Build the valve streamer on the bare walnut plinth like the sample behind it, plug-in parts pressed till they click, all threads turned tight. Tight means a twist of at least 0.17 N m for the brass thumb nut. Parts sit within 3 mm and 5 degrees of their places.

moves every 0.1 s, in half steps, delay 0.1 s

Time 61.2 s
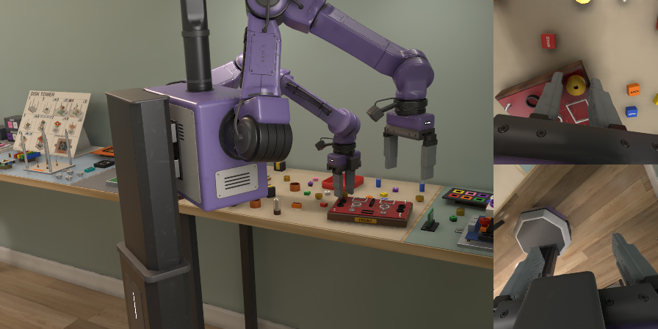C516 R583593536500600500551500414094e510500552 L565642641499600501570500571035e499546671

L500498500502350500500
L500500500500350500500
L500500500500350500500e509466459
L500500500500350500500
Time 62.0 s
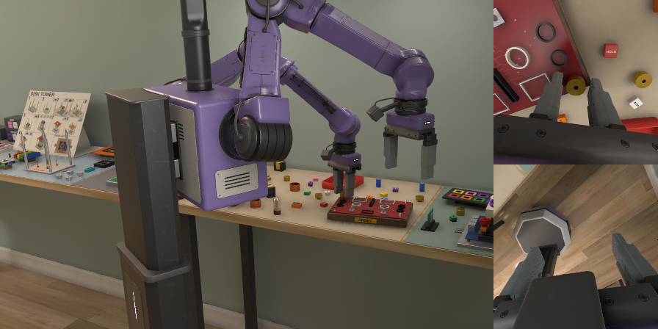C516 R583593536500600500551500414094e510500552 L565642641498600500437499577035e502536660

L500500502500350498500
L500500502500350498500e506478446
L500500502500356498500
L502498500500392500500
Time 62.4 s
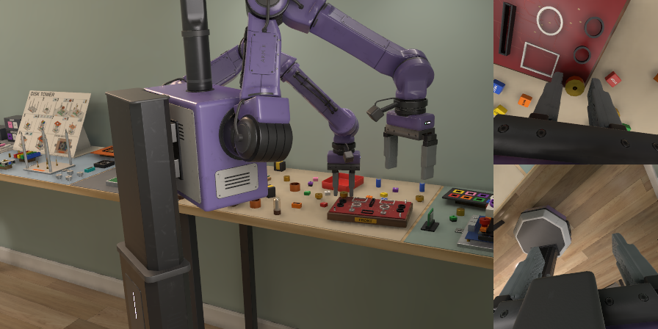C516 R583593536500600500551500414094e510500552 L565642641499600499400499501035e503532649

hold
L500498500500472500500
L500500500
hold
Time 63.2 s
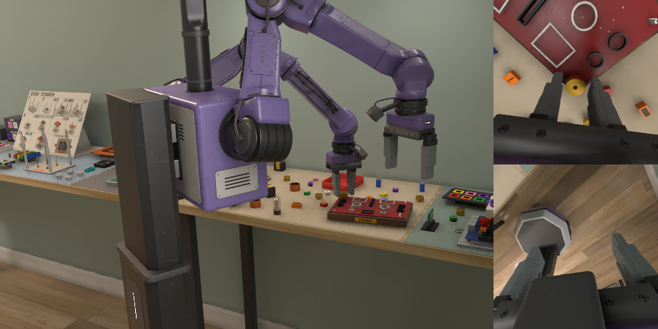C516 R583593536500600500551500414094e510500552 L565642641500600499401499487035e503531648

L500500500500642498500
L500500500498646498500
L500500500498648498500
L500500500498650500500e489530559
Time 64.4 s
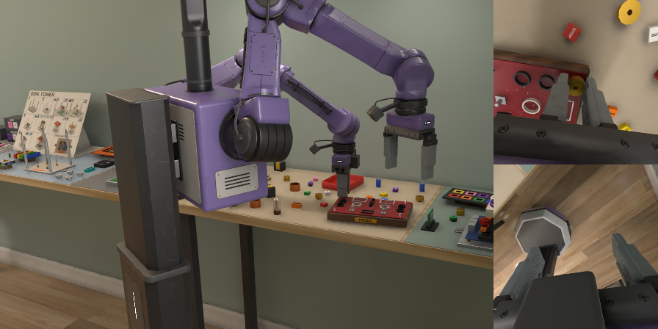C516 R583593536500600500551500414094e510500552 L565642641499600500557501582022e499545671

L500498498498650500500e488544536
L500498498496650499500
L500498498496650499500
L500498500496650499500e490544526
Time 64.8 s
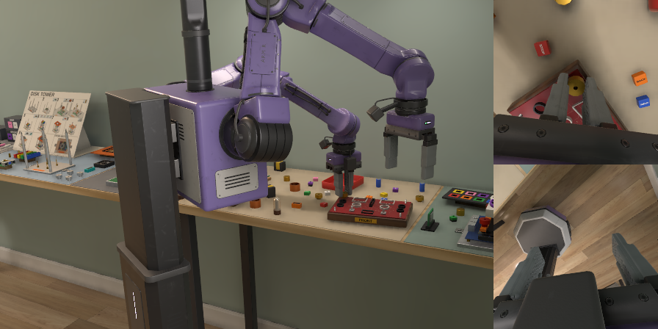C516 R583593536500600500551500414094e510499552 L565642641499600499598501518022e498551676

L500498500498650498500
L500498500498650498500e491546523
L500498500498650498500
L500498500498650498500
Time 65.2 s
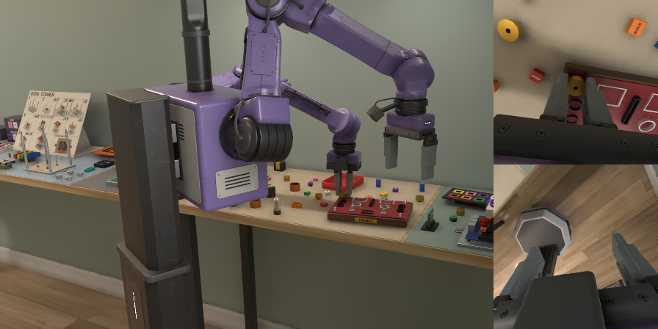C516 R583593536500600500551500414094e510500552 L565642641499600499583501444022e497558679

L500498500498650498500e490540516
L498498500498650498500
L498498500498644498500
L498498500498608498500
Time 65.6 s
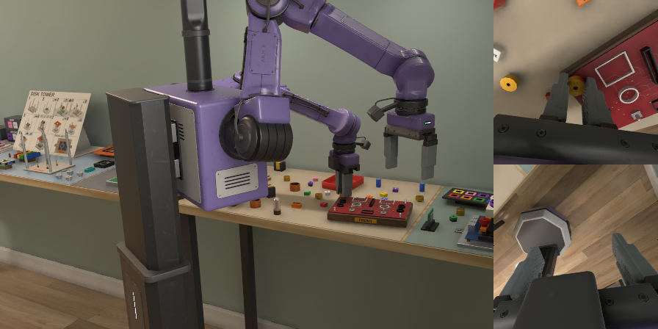C516 R583593536500600500551500414094e510499552 L566642641499600500520500402022e495563681

hold
L500498500498528500500
hold
hold
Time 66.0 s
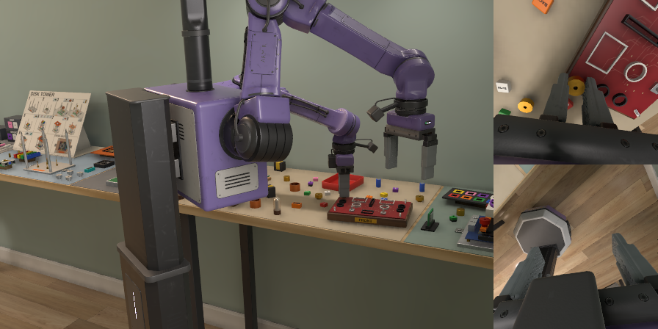C516 R583593536500600500551500414094e510499552 L566642641500600500492500400022e495565681

hold
L498498500498454500513e500494500
Re500500500 L498498500500410500500
L498498500500368500500e503474495
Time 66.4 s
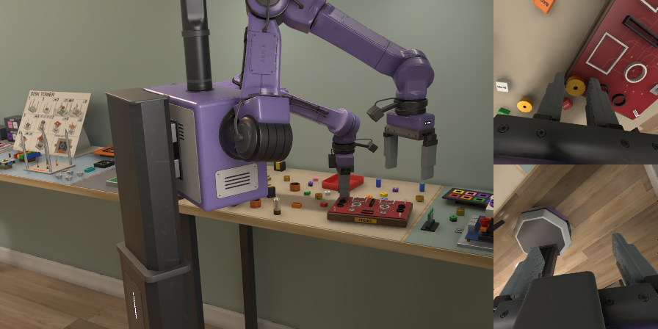C516 R583593536500600500551500414094e510500552 L566642641500600499507499400035e495564681

L498500500500352502500
L500500500500344502500
L500500502500342502500e507460485
L500500502500342500500
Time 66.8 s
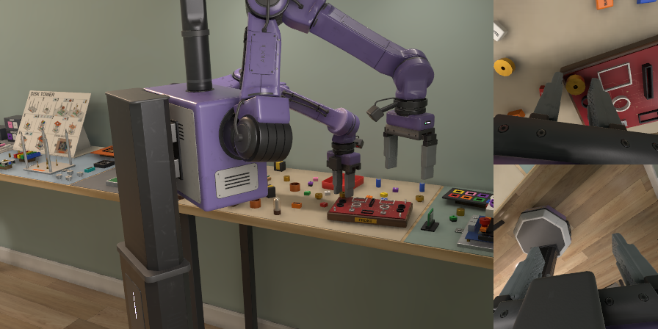C516 R583593536500600500551500414094e510499552 L565642641500600499575500434035e496558679

L500498502502342500500e506460483
L500498500502342500500
L500498500502342502500
L500500500500342502500e510460474
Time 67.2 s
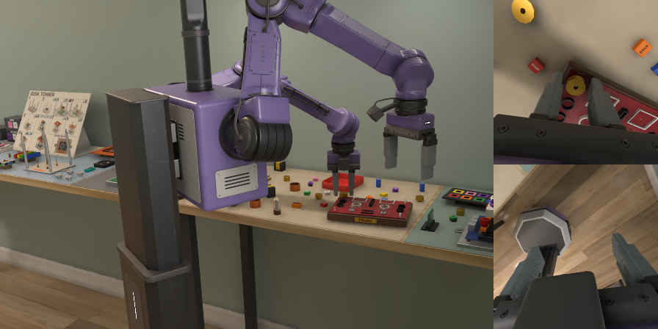C516 R583593536500600500551500414094e510500552 L565642641500600500599500510035e497552676

L500500502500342500500
L500500502500342500500
L500498502502350500500e509460467
L500498500500388500500
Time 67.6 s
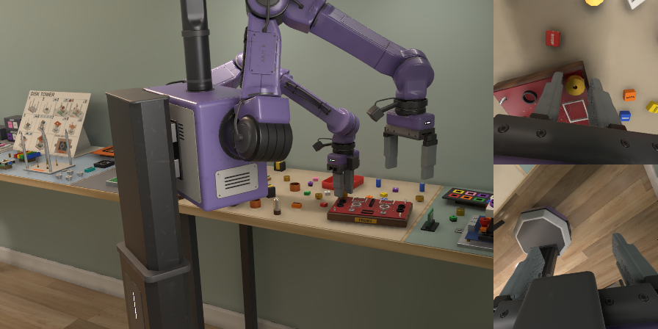C516 R583593536500600500551500414094e510499552 L565642641500600500561500579035e499545671

L500498500
L500500500500470500500
hold
hold
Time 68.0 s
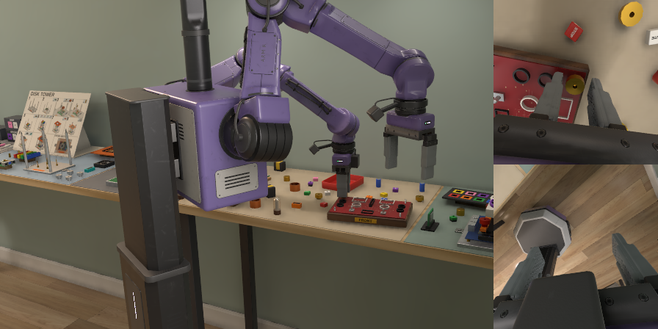C516 R583593536500600500551500414094e510499552 L565642641500600500535500594035e499543670

hold
L500500500500546500465
L500500500500588500500
L500500500500604500500
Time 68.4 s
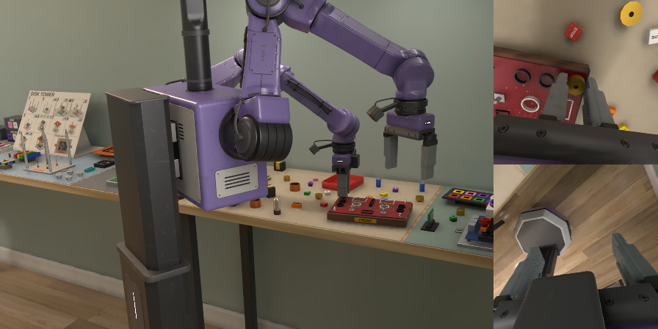C516 R583593536500600500551500414094e510499552 L565642641500600500549500587024e499544671

L500500500500592500500e493528523
L500500500500574500500
L500500500500562500500
L500500500500558500500
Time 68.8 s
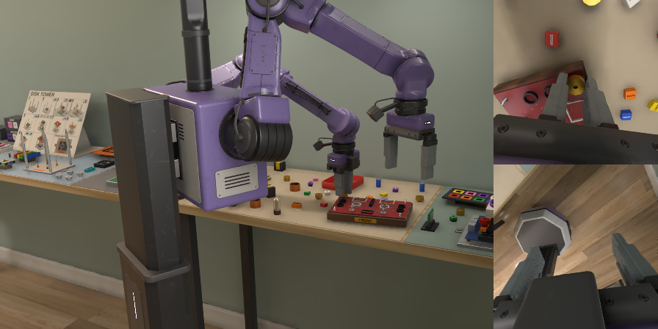C516 R583593536500600500551500414094e510500552 L565642641500600500582500557024e498548674

L500500500500558500500
L500500500500556500500
L500500500500556500500
L500500500500556500500e495520513
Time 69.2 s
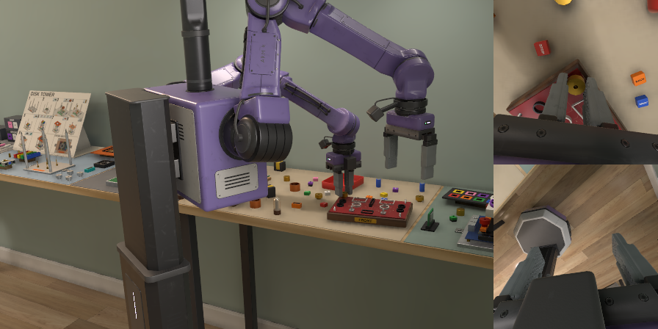C516 R583593536500600500551500414094e510500552 L565642641500600500595500531024e498550675

L500500500500556500500
L500500500500556500500
L500500500500556500500
L500500500500556500500
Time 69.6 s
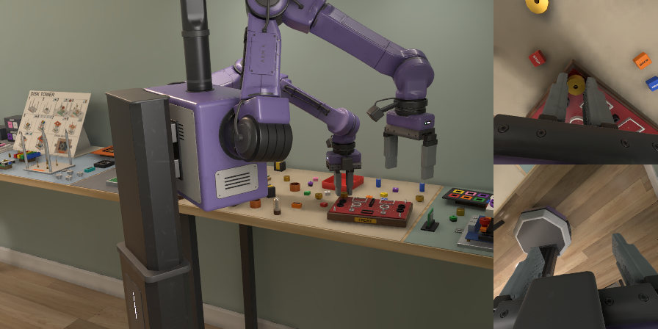C516 R583593536500600500551500414094e510500552 L565642641500600500600500502024e497553677

L500500500500556502500
L500500500500556502500e496520509
L500500500500556502500
L500500500500556500500
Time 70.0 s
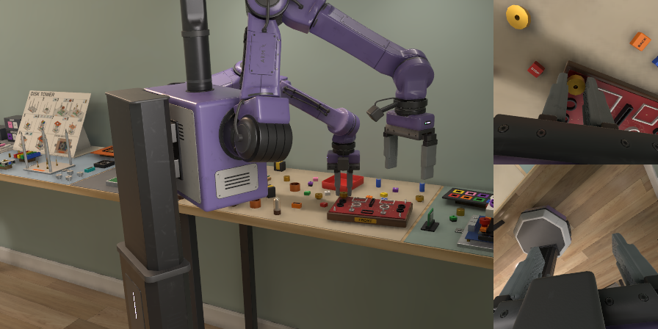C516 R583593536500600500551500414094e510500552 L565642641500600500596500473024e497555678

L500500500500556500500
L500500500500556500500
L500500500500554500500
L500500500500546500500
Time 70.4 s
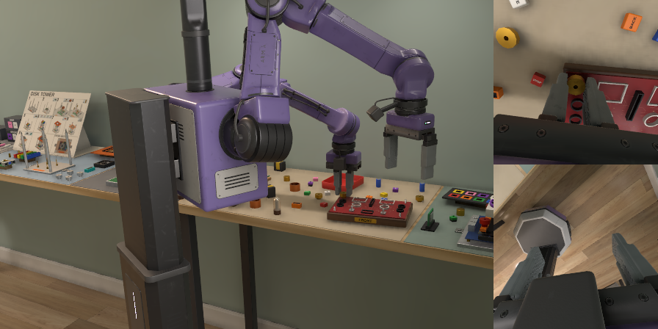C516 R583593536500600500551500414094e510500552 L565642641500600500584500446024e496557679

L500500500500536500500
L500500500500494500500
hold
hold
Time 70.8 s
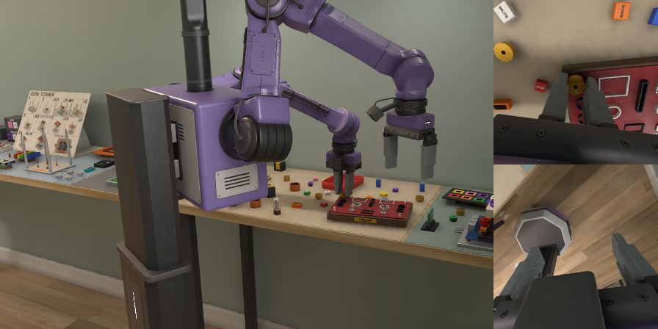C516 R583593536500600500551500414094e510500552 L565642641500600500580500440024e496557679

hold
hold
L500500500500510500500
L500500500500518500500
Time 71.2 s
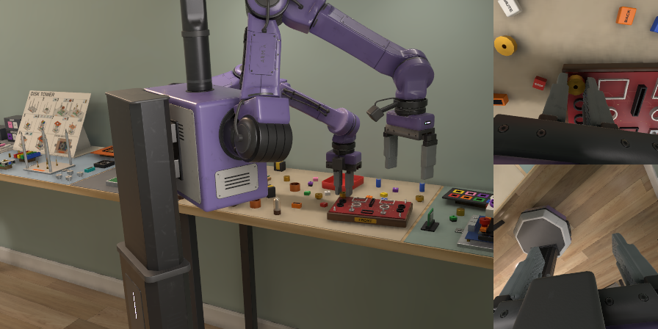C516 R583593536500600500551500414094e510500552 L565642641500600500582500443023e496557679

L500500500500520500500
hold
hold
hold
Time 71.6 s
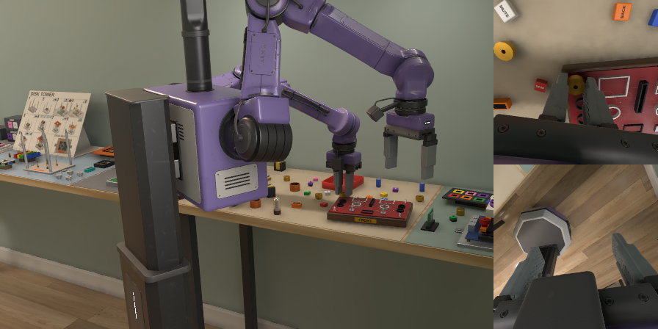C516 R583593536500600500551500414094e510500552 L565642641500600500578500437023e496557679

hold
L500500500500502500516
hold
hold
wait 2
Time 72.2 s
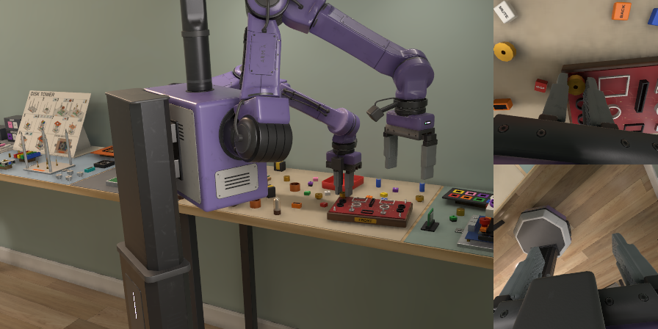C516 R583593536500600500551500414094e510500552 L565642641500600500577500436039e496557679

hold
L500494500
L498472500e492492507
L493446505500496500500
L469432528500482500500
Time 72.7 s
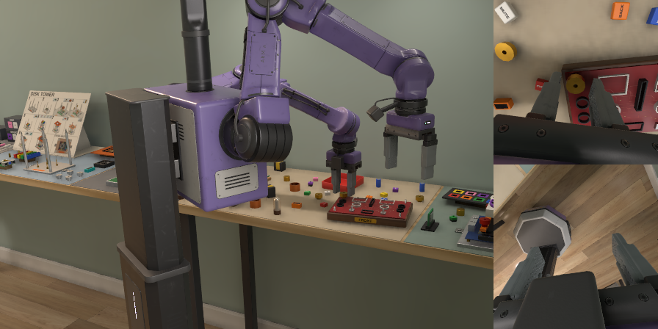C516 R583593536500600500551500414094e510500552 L565639641500600500577500436039e496556679

L441434555500464500500
L412452581500446500500e410448566
L395470596500434500500e392458572
L387486604500428502500e382468570
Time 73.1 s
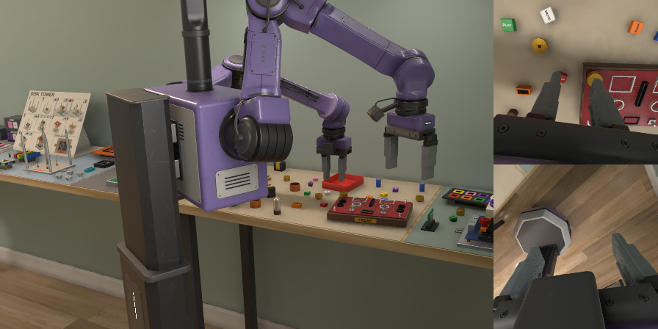C516 R583593536500600500551500414094e510499552 L555630651501600500589500455039e484549688

L385496606500426502500e375478565
L383500605500426502500e371486557
L383502605500426502500e366494550
L382502607500426502500e361502543
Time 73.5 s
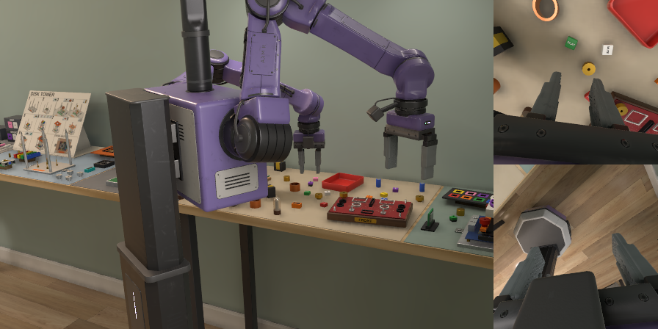C516 R583593536500600500551500414094e510500552 L538630667501600500600499491039e465546697

L380502607500426502500e357512534
L382502607500426502500e355522525
L382502607500426502500e353534517
L382502607502426502500e355546507
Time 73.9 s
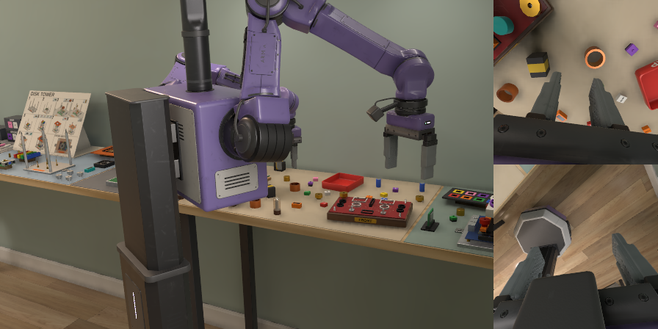C516 R583593536500600500551500414094e510500552 L521630683501600500596499529039e443548702

L382502607502426502500e351564498
L383504605502426502500
L383504605500426502500
L383504605500426502500
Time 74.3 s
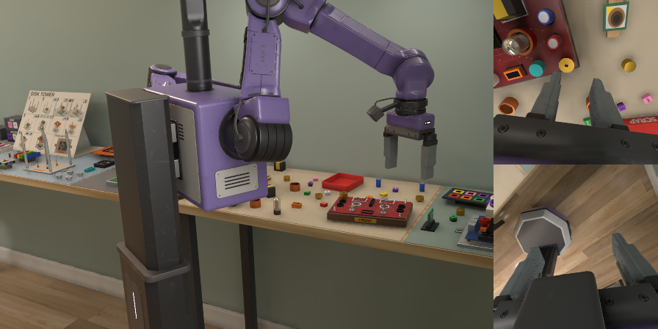C516 R583593536500600500551500414094e510499552 L504629699501600500578499562039e421559701

L383504605500426502500
L383504605500426502500
L381504605502426502500
L380504607502426502500
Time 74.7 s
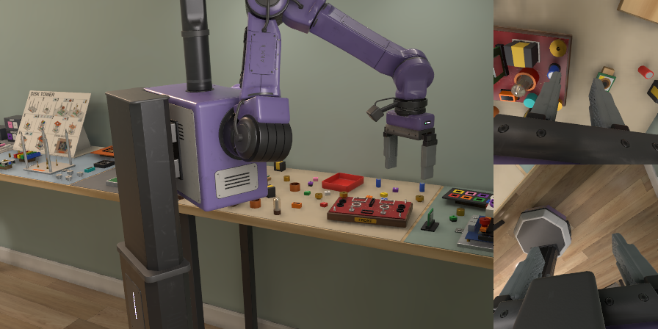C516 R583593536500600500551500414094e510499552 L487630715501600499550500587039e405576694

L380504607501426504500
L380504609499426504500
L380502609499426504500
L380502609500426502500
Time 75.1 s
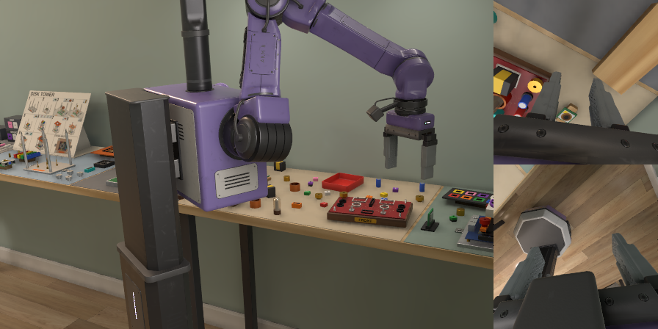C516 R583593536500600500551500414094e510499552 L470630731500600499514501599039e398584688

L380502609502426502500e482518480
L380502607502426502500e490514488
L380502607502426502500
L380502609502426502500
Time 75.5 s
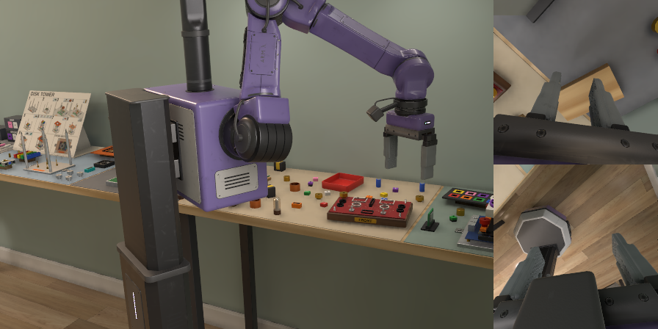C516 R583593536500600500551500414094e510500552 L452630747500600499476501597039e396586685

L382506607502426502500
L387516604502428502500
L395528596502434502500
L419546572502450500500e520490519
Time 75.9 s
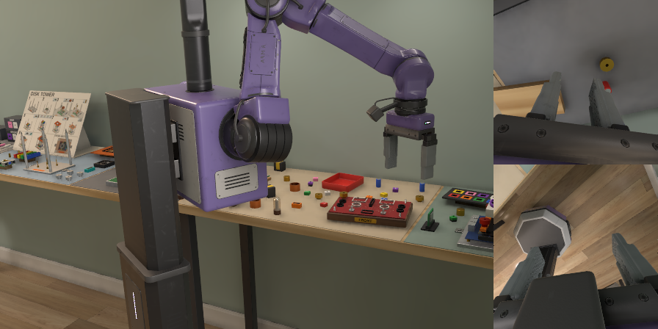C516 R583593536500600500551500414094e510500552 L437631760500600499446501584039e397584687

L446554548502468500500
L472544525
hold
hold
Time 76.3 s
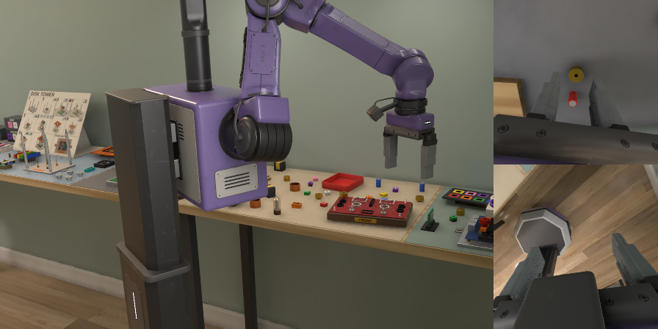C516 R583593536500600500551500414094e510499552 L429639768500600499432501573039e400582690

hold
hold
L502524500
L504546501502498500500
L506560501
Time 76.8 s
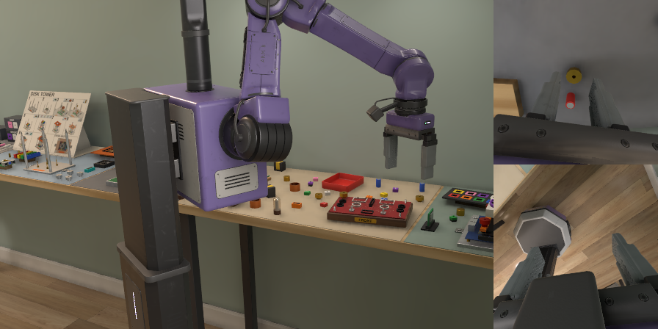C516 R583593536500600500551500414094e510499552 L429640768500600500432500573039e400582690

L507558504
L505542503
hold
hold
